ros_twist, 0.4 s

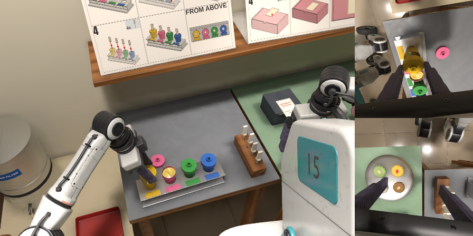R 422 -177 170, 0 0 -100, 0 100 0, 128. L 408 303 132, 5 -28 -96, 98 18 0, 51. Base. Camera -87 225 932, 66 -2 -75, -9 -99 -5

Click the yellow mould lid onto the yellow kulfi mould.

right_twist: {linear: {x: 0.000, y: 0.000, z: 0.000}, angular: {x: 0.00, y: 0.00, z: 0.00}}
right_gripper: {position: 0.128}
left_twist: {linear: {x: 0.000, y: 0.001, z: -0.001}, angular: {x: 0.01, y: 0.00, z: 0.00}}
left_gripper: {position: 0.041}
cmd_vel: {linear: {x: 0.000, y: 0.000}, angular: {z: 0.000}}
